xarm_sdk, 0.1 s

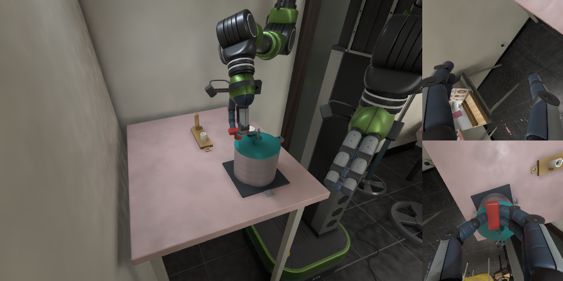R 429 108 184, -1 -5 -100, -20 -98 5, 15, tips 0 -15 143, 12 17 146, -12 17 146. L 355 365 202, 59 31 -74, -64 -38 -67, 126, tips 0 75 145, 12 -74 147, -12 -74 147. Camera 648 542 486, -25 -78 -57, -94 33 -3
right.set_servo_cartesian([429.5, 108.5, 184.1, 177.2, -0.3, -11.5])
right.set_gripper_position(102)
right.move_thumb(0.0, -15.3, 143.2)
right.move_index(11.5, 17.1, 146.3)
right.move_middle(-11.5, 16.7, 146.4)
left.set_servo_cartesian([355.3, 365.4, 202.5, -138.2, -1.5, -60.5])
left.set_gripper_position(850)
left.move_thumb(0.0, 75.2, 145.4)
left.move_index(11.5, -74.1, 146.5)
left.move_middle(-11.5, -74.1, 146.5)

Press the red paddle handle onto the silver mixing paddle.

right.set_servo_cartesian([378.3, 108.8, 213.5, 175.9, 0.5, -12.0])
right.set_gripper_position(2)
right.move_thumb(0.0, 12.7, 128.2)
right.move_index(11.5, -9.8, 133.3)
right.move_middle(-11.5, -10.4, 133.4)
left.set_servo_cartesian([355.3, 365.5, 202.4, -138.2, -1.5, -60.5])
